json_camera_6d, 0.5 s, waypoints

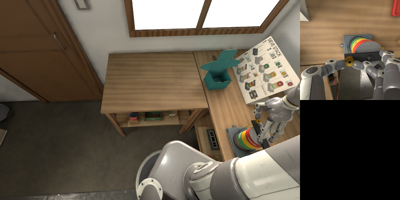R 573 114 696, -1 55 83, -4 83 -55, 19, tips 0 -23 158, 30 95 176, 0 19 161, -30 103 174. Base. Camera 874, 0 -48 -88
{"arm": {"position": [0.573, 0.114, 0.696], "rotation": [0.999, 0.041, -0.016, -0.043, 0.831, -0.554], "gripper": 0.019, "thumb": [0.000, -0.023, 0.158], "index": [0.030, 0.095, 0.176], "middle": [0.000, 0.019, 0.161], "ring": [-0.030, 0.103, 0.174]}, "base": [0.000, 0.000, 0.000]}

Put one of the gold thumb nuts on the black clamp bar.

{"arm": {"position": [0.573, 0.114, 0.696], "rotation": [0.732, 0.599, -0.326, -0.679, 0.599, -0.425], "gripper": 0.004, "thumb": [0.000, -0.014, 0.153], "index": [0.030, 0.095, 0.177], "middle": [0.000, 0.002, 0.151], "ring": [-0.030, 0.108, 0.170]}, "base": [0.000, 0.000, 0.000]}
